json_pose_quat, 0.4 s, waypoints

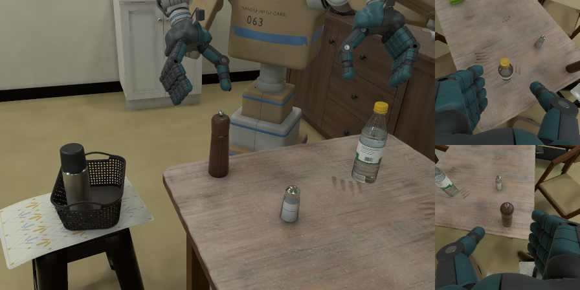R 715 51 971, 38 56 -74, 83 -56 0, 102, tips 0 -66 180, 43 63 184, 14 63 184, -14 63 184, -43 63 184. L 519 443 1025, 54 20 -82, 35 -94 0, 102, tips 0 65 180, 43 -62 184, 14 -62 184, -14 -62 184, -43 -62 184. Camera 1611 524 1369, -79 -37 -49, -45 89 4
{"right": {"position": [0.715, 0.051, 0.971], "rotation": [0.171, -0.824, -0.434, -0.321], "gripper": 0.102, "thumb": [0.000, -0.066, 0.180], "index": [0.043, 0.063, 0.184], "middle": [0.014, 0.063, 0.184], "ring": [-0.014, 0.063, 0.184], "little": [-0.043, 0.063, 0.184]}, "left": {"position": [0.519, 0.443, 1.025], "rotation": [0.055, -0.938, -0.169, -0.296], "gripper": 0.102, "thumb": [0.000, 0.065, 0.180], "index": [0.043, -0.062, 0.184], "middle": [0.014, -0.062, 0.184], "ring": [-0.014, -0.062, 0.184], "little": [-0.043, -0.062, 0.184]}}

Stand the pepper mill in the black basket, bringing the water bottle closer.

{"right": {"position": [0.720, 0.059, 0.962], "rotation": [0.169, -0.823, -0.435, -0.324], "gripper": 0.096, "thumb": [0.000, -0.060, 0.180], "index": [0.043, 0.058, 0.184], "middle": [0.014, 0.058, 0.184], "ring": [-0.014, 0.058, 0.184], "little": [-0.043, 0.058, 0.184]}, "left": {"position": [0.526, 0.447, 1.014], "gripper": 0.097, "thumb": [0.000, 0.060, 0.180], "index": [0.043, -0.058, 0.184], "middle": [0.014, -0.058, 0.184], "ring": [-0.014, -0.058, 0.184], "little": [-0.043, -0.058, 0.184]}}
